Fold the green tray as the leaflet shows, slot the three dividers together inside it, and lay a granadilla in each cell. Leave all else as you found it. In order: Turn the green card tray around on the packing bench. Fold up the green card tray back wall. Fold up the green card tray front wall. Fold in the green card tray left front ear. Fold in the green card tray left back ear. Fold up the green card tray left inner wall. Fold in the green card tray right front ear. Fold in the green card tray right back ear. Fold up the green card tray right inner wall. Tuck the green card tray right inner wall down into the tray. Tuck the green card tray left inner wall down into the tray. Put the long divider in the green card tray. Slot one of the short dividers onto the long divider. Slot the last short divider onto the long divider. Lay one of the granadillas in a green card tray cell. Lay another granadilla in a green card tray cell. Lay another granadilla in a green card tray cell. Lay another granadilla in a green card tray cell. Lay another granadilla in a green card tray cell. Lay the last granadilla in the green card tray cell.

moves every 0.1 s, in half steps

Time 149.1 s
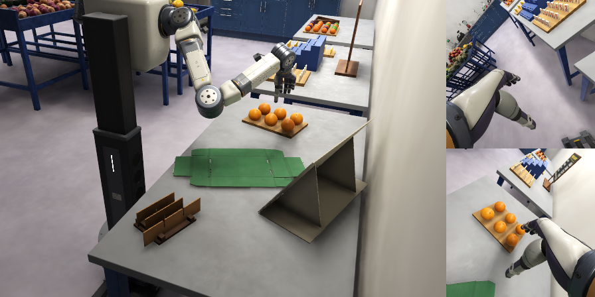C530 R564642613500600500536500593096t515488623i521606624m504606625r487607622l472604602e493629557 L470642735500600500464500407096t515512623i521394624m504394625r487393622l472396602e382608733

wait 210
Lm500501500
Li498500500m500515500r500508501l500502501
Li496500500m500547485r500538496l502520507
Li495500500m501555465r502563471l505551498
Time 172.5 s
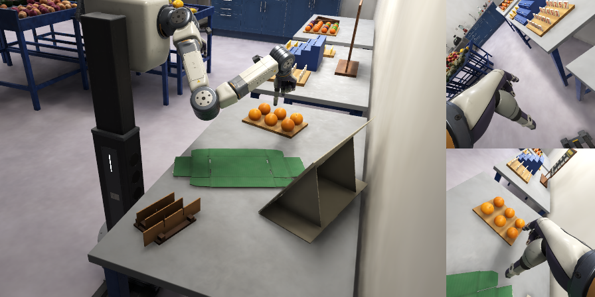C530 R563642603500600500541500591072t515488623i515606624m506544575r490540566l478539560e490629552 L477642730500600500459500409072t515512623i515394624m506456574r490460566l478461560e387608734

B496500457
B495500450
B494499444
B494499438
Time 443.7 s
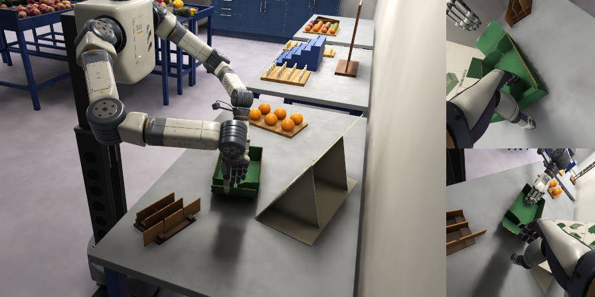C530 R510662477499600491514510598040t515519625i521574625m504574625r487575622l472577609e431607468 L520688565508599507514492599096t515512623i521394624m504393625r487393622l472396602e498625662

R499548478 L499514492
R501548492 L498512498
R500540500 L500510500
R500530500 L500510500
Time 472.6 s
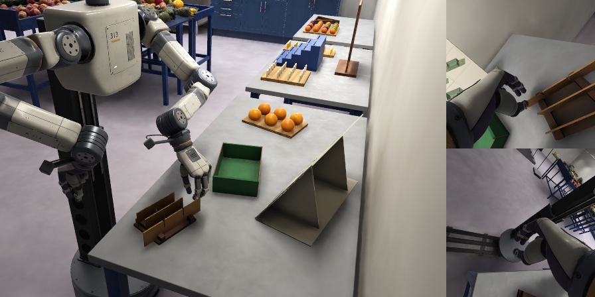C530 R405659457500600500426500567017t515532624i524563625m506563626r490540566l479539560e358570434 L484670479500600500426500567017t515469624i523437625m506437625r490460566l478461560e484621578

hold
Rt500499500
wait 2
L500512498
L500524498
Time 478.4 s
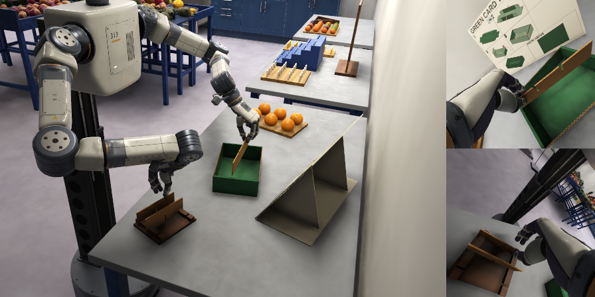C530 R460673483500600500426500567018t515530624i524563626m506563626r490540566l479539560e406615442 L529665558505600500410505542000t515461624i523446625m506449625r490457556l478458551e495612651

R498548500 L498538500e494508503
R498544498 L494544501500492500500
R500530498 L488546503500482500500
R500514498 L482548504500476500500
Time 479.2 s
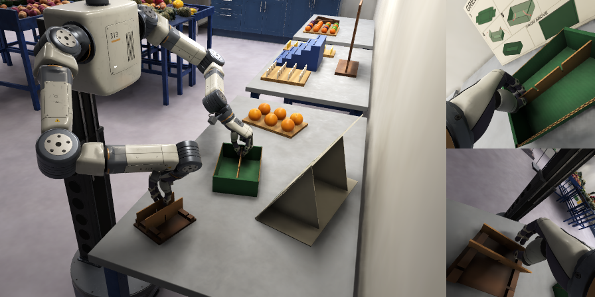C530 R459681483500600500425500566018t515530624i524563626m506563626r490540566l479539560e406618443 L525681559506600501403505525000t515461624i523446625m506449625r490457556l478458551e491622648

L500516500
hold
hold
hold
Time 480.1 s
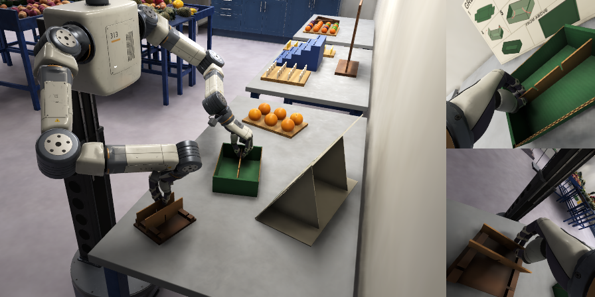C530 R459681483500600500425500566008t515535624i524557626m506557626r490540566l479539560e406618443 L525682559506600501403505524000t515461624i523446625m506449625r490457556l478458551e491623647

Rt500504500i500494500m500494500
Rt500504500i500495500m500495500
Rt500501500m500499500
Rt501505498m500499498r500500499
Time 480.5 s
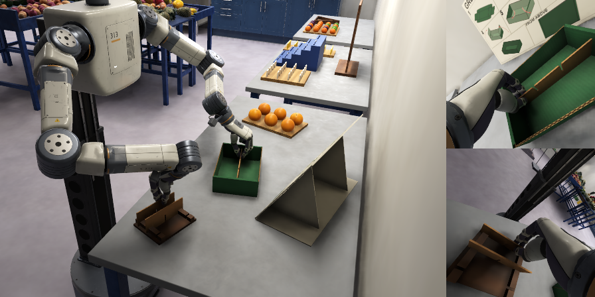C530 R459681483500600500425500566001t515537625i524552626m506552626r490540566l479539560e406618443 L525682559506600501403505524000t515461624i523446625m506449625r490457556l478458551e491623647

Rt501509496i499497498m500497497r500500497l500500498
Rt501512496i498496497m500495497l500500497
Rr500500497
Rt501510497i499495498r500500497l501500497
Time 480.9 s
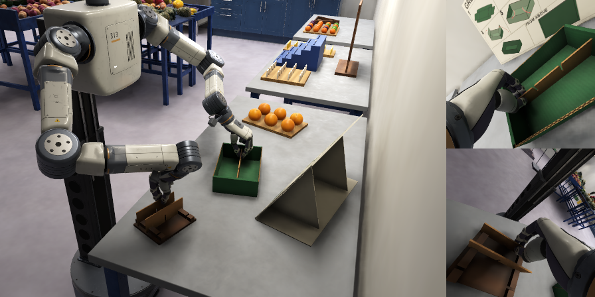C530 R459681483500600500425500566000t515539624i523553625m507553625r490540563l479539557e406618443 L525682559506600501403505524000t515461624i523446625m506449625r490457556l478458551e491623647

R500496500r500500497
R500490500m499494498r500500497l501501498
R500476500r500500497l500500498
R500460500
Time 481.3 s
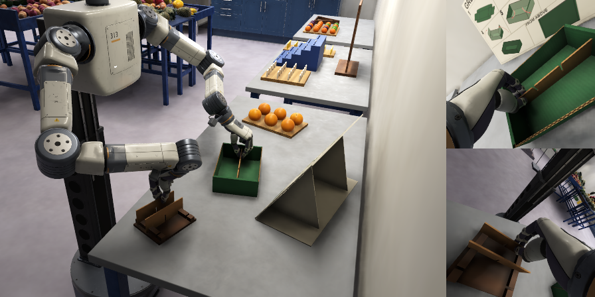C530 R459679483500600500425500566000t515539624i524552625m506552625r490540559l479540554e406618443 L525682559506600501403505524000t515461624i523446625m506449625r490457556l478458551e491623647

R506434503500504500500r500501498l500500498
R515404508500508500500
R539406524500520500500
R572438546500536502500r499501499l500501499
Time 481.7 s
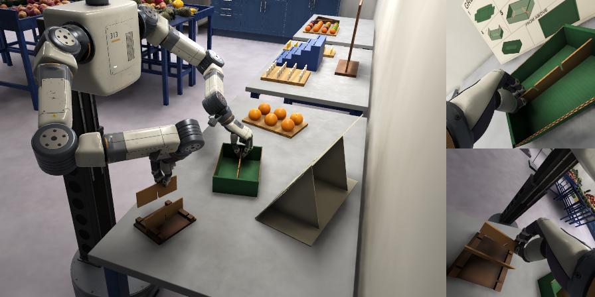C530 R462663484501600500429501571000t515539624i524552625m506552625r490541558l479540552e408613441 L525682559506600501403505524000t515461624i523446625m506449625r490457556l478458551e491623647

R598478567500550502500
R611496576500558500500e571518538
R611504576500560500500r500501499l500501499e565516541
R611506574500560500500e561516543
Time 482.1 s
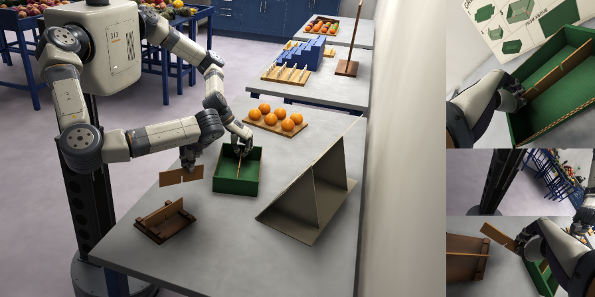C530 R482660498499600500459500591000t515539624i524552625m506552625r490542557l478541551e422616448 L525682559506600501403505524000t515461624i523446625m506449625r490457556l478458551e491623647

R611506572502560498500e560516548
R611506574500560498500
R613506574500560498500
R611506576500558498500
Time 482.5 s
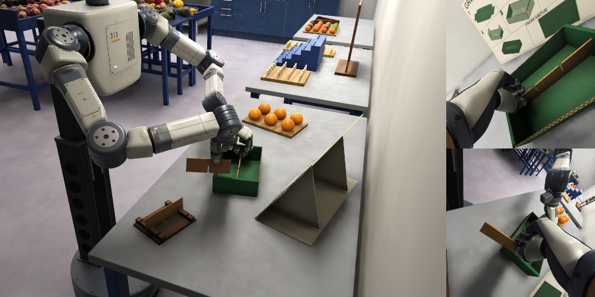C530 R503661513499600500498500600000t515539624i524552625m506552625r490542556l478541551e434619459 L525682559506600501403505524000t515461624i523446625m506449625r490457556l478458551e491623647

R607506570500556498500
R596506564500550498500
R578506551500542498500
R559504538500532496500
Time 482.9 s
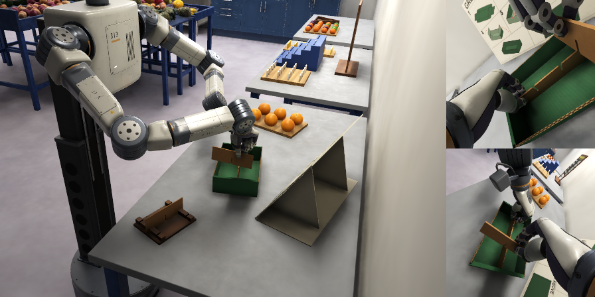C530 R522662526499600501531500595000t515539624i524552625m506552625r490542556l478541551e444620470 L525682559506600501403505524000t515461624i523446625m506449625r490457556l478458551e491623647

R537502524498522496500
R517502510
R504502502500502500500 Lt499489496
hold
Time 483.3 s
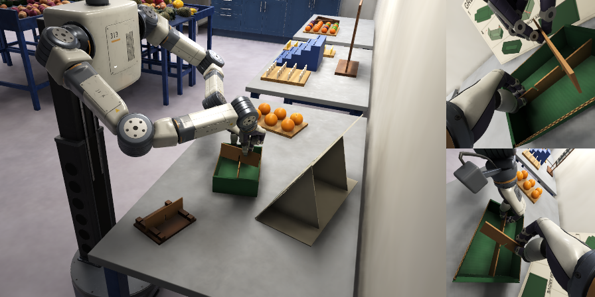C530 R527662529500600500540500592000t515539624i524552625m506552625r490542556l478541551e446620473 L525682559506600501403505524000t515461624i523446625m506449625r490457556l478458551e491623647

hold
hold
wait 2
R500502500500500498500
R500508500502498496500
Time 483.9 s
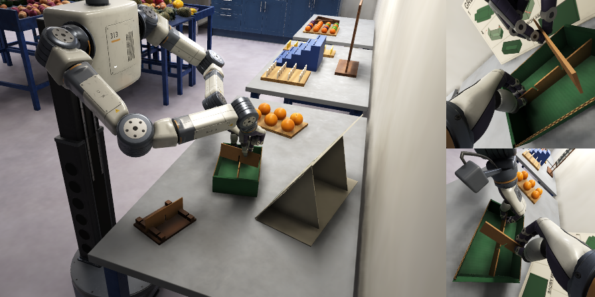C530 R527662529500600500540500592000t515539624i524552625m506552625r490542556l478541551e446620473 L525682559506600501403505524000t515461624i523446625m506449625r490457556l478458551e491623647

R498512498503498494500
R498514498503498494500
R496512496503496492500i499496498m499494496r500501500 L500502500500502500500
R498512498
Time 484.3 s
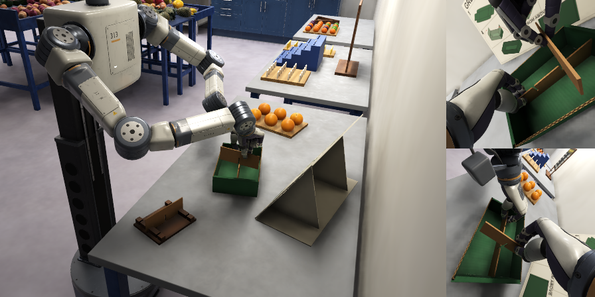C530 R526664528505600502538496593000t515539624i524553625m506552625r490542556l478541551e444622472 L525682559506600501403505525000t515461624i523446625m506449625r490457556l478458551e491623647

R498512500
R500512502
R500514500
R502514500500494500500
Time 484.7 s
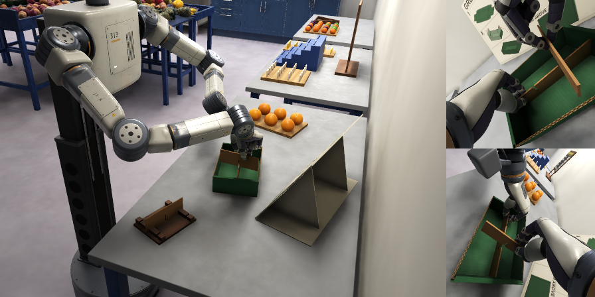C530 R526667528506600503537495593000t515539624i524553625m506552625r490543556l478541551e443623472 L525682559506600501403505525000t515461624i523446625m506449625r490457556l478458551e491623647

R502512504500484500500
R503510506500476500500
R503510506500474500500
R502512504500476500500
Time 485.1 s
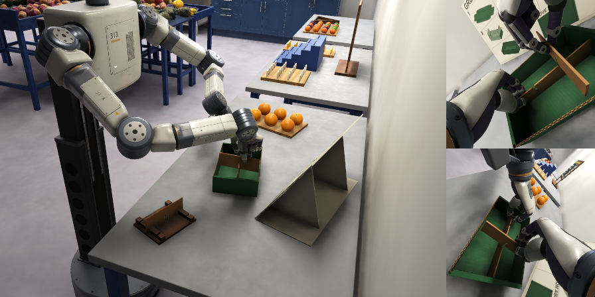C530 R526669529505600504524495597000t515539624i524553625m506552625r490543556l478541551e445623475 L525682559506600501403505525000t515461624i523446625m506449625r490457556l478458551e491623647

R500512504500478500500
R500512504500482500500
R500512504500488500500
R500514500
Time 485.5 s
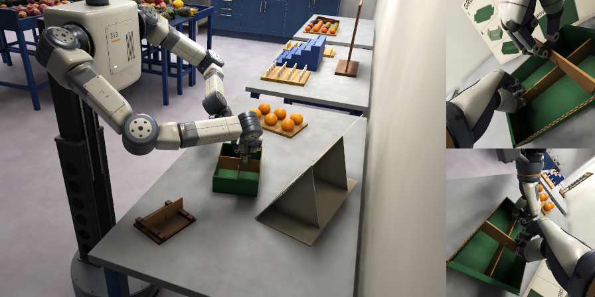C530 R526672530505600504512495599000t515539624i524553625m506552625r490543556l478541551e448622478 L525682559506600501403505525000t515461624i523446625m506449625r490457556l478458551e491623647

R500514500
R500514500
R502512500
R500514500
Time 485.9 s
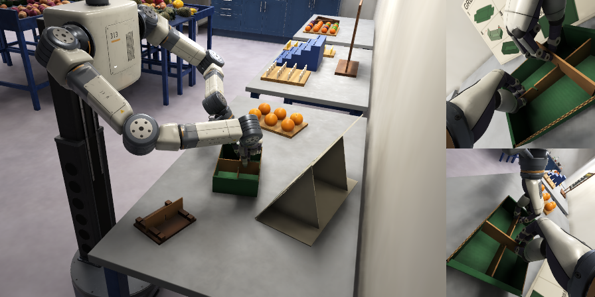C530 R526674530505600504512495599000t515539624i524553625m506552625r490543556l478541551e448622479 L525682559506600501403505525000t515461624i523446625m506449625r490457556l478458551e491623647

R500514500
R500514500
R502512500
R500512500
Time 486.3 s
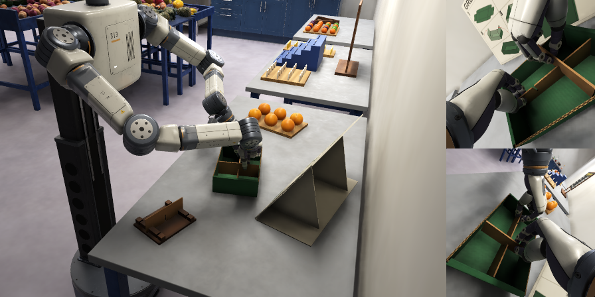C530 R526677530505600504512495599000t515539624i524553625m506552625r490543556l478541551e448623480 L525682559506600501403505525000t515461624i523446625m506449625r490457556l478458551e491623647

R500512500
R500514500
R502514500
R500514500
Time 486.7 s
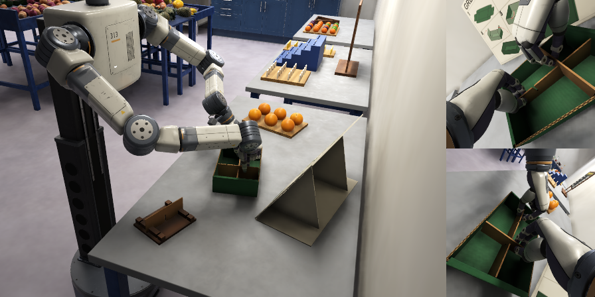C530 R526679530505600504512495599000t515539624i524553625m506552625r490543556l478541551e448624481 L525682559506600501403505525000t515461624i523446625m506449625r490457556l478458551e491623647

R500512500
R500512500
R500512500
R500514502
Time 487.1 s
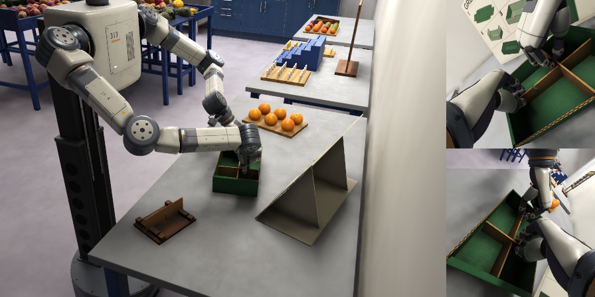C530 R526682530505600504512495599000t515539624i524553625m506552625r490543556l478541551e448625482 L525682559506600501403505525000t515461624i523446625m506449625r490457556l478458551e491623648

R500512500
R500508500e502496498
R500500500 L500500500
Rt500510497m500495498
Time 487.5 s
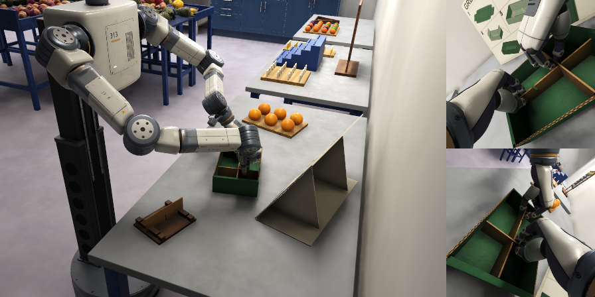C530 R526682530505600504512495599000t515539624i524553625m506552624r490543556l478541551e448624482 L525682559506600501403505525000t515461624i523446625m506449625r490457556l478458551e491622647

hold
hold
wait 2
Rt500507498i499497499m500496498 Lt500492498i499504499m500505498
Rt500502500i500499500m500499500 Lt500498499i500501499m500501499
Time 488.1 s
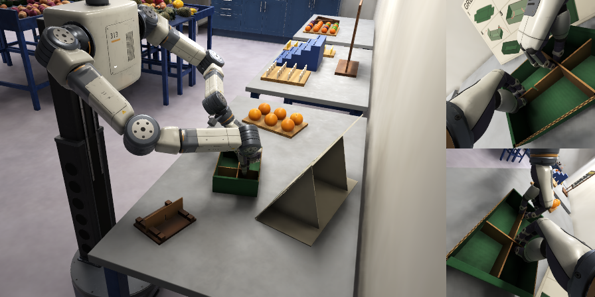C530 R526682530505600504512495599000t515538624i524553625m506552625r490543556l478541551e448624482 L525682559506600501403505525000t515462624i523446625m506449625r490457556l478458551e491622648

Rt500499500i500501500m500501500 Lt500501500i500499500m500499500
Rt500497500i500503500m500504500 Lt500503500i500496500m500497500
Rt500495500i500506500m500507500 Lt500505500i500494500m500493500r500500501
Rt500492500i500509500m500510500r500498504l501498503 Lt500508500i500492500m500489500r500501502l500500503
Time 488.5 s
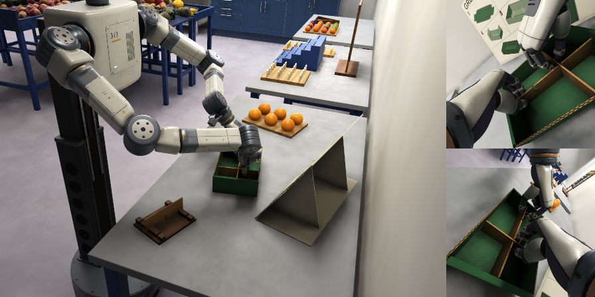C530 R527683530505600504512495599009t515534624i524557625m506558625r490543556l478541551e448624482 L525682559506600501403505525008t515466624i523442625m506443625r490457556l478458551e491622648

Rt500495500m500507500r500499504l501498505 Lt500505500r500502506l501502505
Rr500499507l500499504 Lm500496500r500501504l501503506
Rr500499505l500500505 Lr500501507
Rr500499505 Lr500501505l500500502
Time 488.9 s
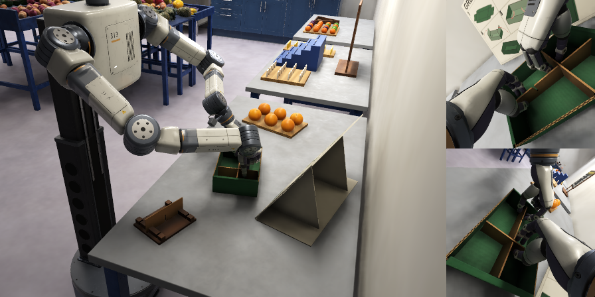C530 R526682530505600504512495599018t515530624i524563625m506563625r490541564l478539557e448624482 L525682559506600501403505525018t515470624i523437625m506437625r490459563l479461558e491622648

Rr500500502l501499503 Lr500501503l500500502
R500496500r500500502l500500501 L500496500r500500502
R500488500l500500501 L500488500
R500468500 L500468500
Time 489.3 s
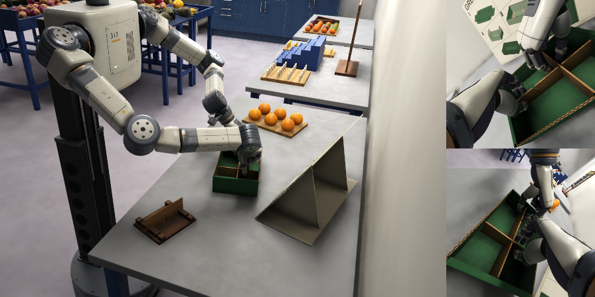C530 R526681530505600504512495599018t515530624i524563625m506563625r490540566l478539559e448624481 L525681559506600501403505525018t515470624i523437625m506437625r490459566l478461559e491622648

R498444498 L502446502
R491412491500496500500 L503414508500504500500
R477398476500488500500 L503400524500508502500e516448536
R446422452498474500500 L509414559500522502500
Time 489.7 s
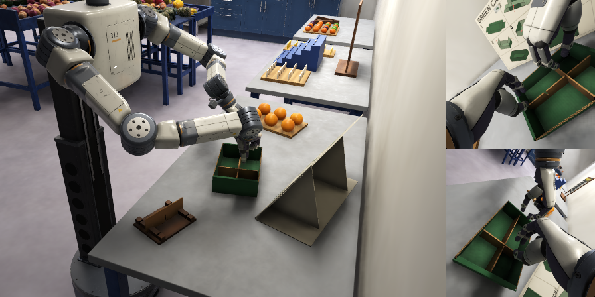C530 R524664527505600504507495600018t515530624i524563625m506563625r490540566l478539559e447620475 L525664562505600500404505529018t515470624i523437625m506437625r490459566l478461559e493616651

R419460429498462502500 L513444593500534504500
R402490415496456502500 L515470617501542506500
R397498411496452502500 L518480621501544506500
R397504409496452502500 L517486611501542506500
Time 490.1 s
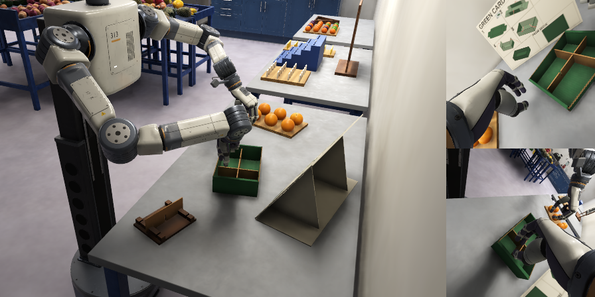C530 R505661511504600503477498597018t515530624i524563625m506563625r490540566l478539559e438619462 L528658583502600500416502554018t515470624i523437625m506437625r490459566l478461559e486601674

R399506409498452504500 L515488593500536504500
R397510407498452504500 L512490573500526502500
R399510409496452504500 L508494549500518502500
R397512409496450502500 L503496526
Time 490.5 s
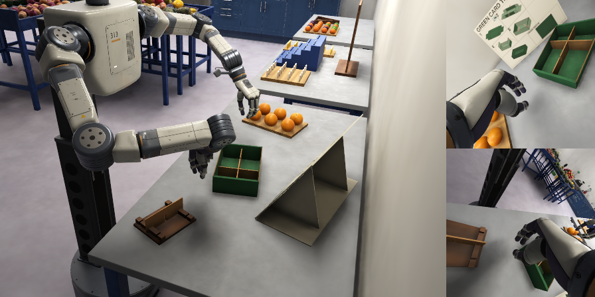C530 R486662493502600502448500585018t515530624i524563625m506563625r490540566l478539559e426617452 L530656596500600500426500568018t515470624i523437625m506437625r490459566l478461559e477591686

R399514413496452502500e438470447 L501500510
R409520422498458502500e442464450
R426526434498466504500 L502502500500500500500
R453536459498478502500 L502500500
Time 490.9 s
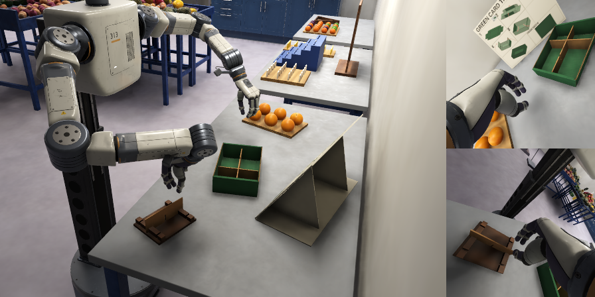C530 R469666478501600501427500569018t515530624i524563625m506563625r490540566l478539559e414612442 L530656597500600500427500568018t515470624i523437625m506437625r490459566l478461559e476590687

R480538482498488502500
R496526496
hold
hold
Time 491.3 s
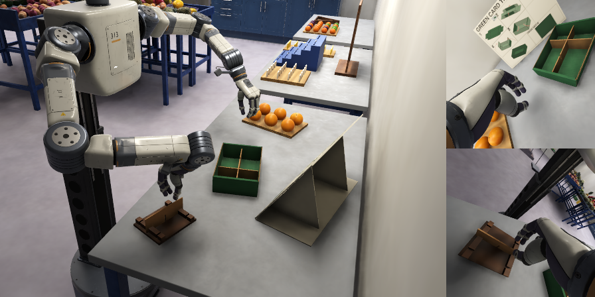C530 R468671477500600500425500566018t515530624i524563625m506563625r490540566l478539559e413613442 L530657597500600500427500568018t515470624i523437625m506437625r490459566l478461559e476590687

hold
hold
hold
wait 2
R500502498
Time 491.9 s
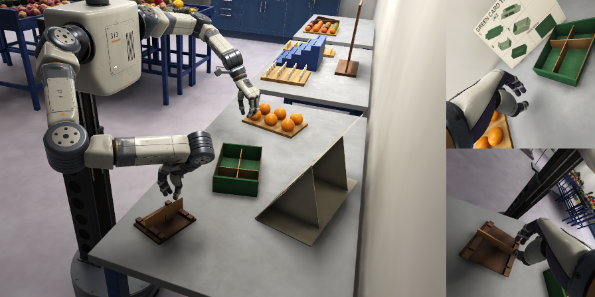C530 R468671477500600500425500566018t515530624i524563625m506563625r490540566l478539559e413613442 L530657597500600500427500568018t515470624i523437625m506437625r490459566l478461559e476590687

R498510498
R496524496
R496540496
R498548496
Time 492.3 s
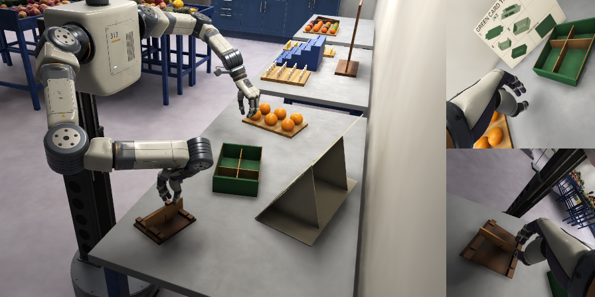C530 R467676477500600500425500566018t515530624i524563625m506563625r490540566l478539559e412614443 L530657597500600500427500568018t515470624i523437625m506437625r490459566l478461559e476590687

R500542498
R500528500
R500514500
hold
